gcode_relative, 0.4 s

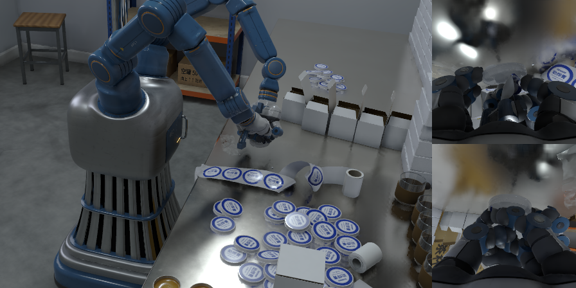R 498 -135 74, 34 63 -69, -92 37 -11, 0, tips 0 4 99, 21 0 105, -19 -2 103. L 493 -128 56, -3 -56 -83, 93 -31 17, 54, tips 0 34 108, 16 -35 110, -15 -48 114. Camera 639 -1519 803, -17 85 -49, 97 23 6

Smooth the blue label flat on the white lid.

T1 G91 G1 X0.0 Y0.0 Z0.0 A0.0 B0.0 C0.0 S21.1
T1 M100 (thumb) 0.0 -16.7 3.1
T1 M100 (index) -3.9 14.8 3.1
T1 M100 (middle) 1.2 9.4 1.1
T2 G91 G1 X0.0 Y0.0 Z0.0 A0.0 B0.0 C0.0 S38.8
